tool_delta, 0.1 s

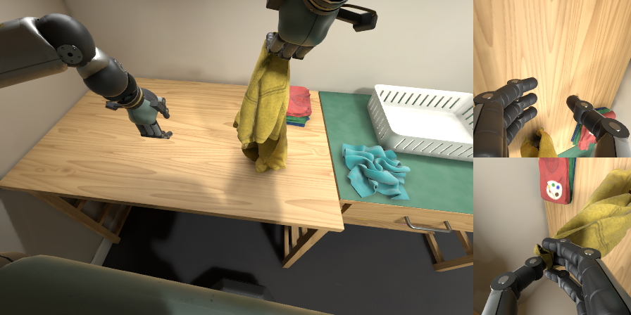R 87 169 414, -11 69 72, -13 71 -69, 0, tips 0 -10 144, 23 -3 144, 0 8 148, -23 -5 144. L -224 428 465, 14 90 41, 14 -42 89, 39, tips 0 29 145, 23 -28 147, 0 -28 147, -23 -28 147. Base. Head 10 52. Camera 600, 0 79 61, 100 0 0

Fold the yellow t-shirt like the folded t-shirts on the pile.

R483473479505497497499t500512494i500498500m500487495r500500500 L500500500500500500501t500500500i500501500m500501500r500500500 B500500500
